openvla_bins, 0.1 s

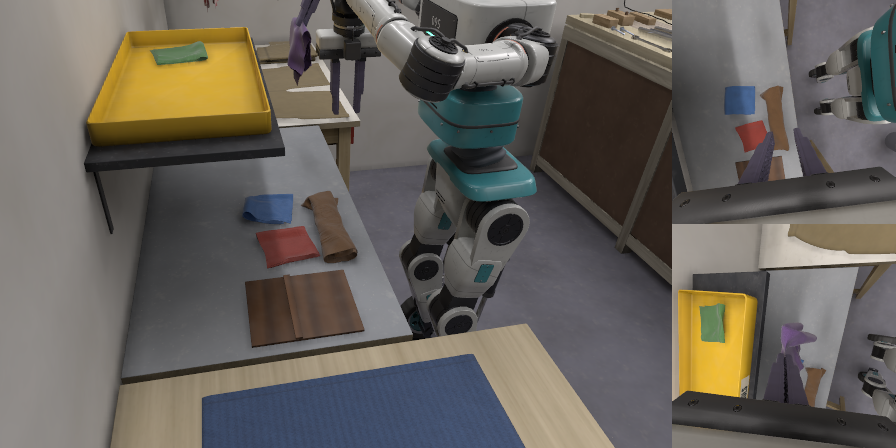R -86 -509 1327, -43 79 43, 88 26 40, 2. L 22 -260 1169, -2 79 62, 98 -11 17, 36. Base. Camera 756, 1 -83 -56

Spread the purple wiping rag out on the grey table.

126 121 118 127 125 132 0 128 128 128 128 128 128 72 128 128 128
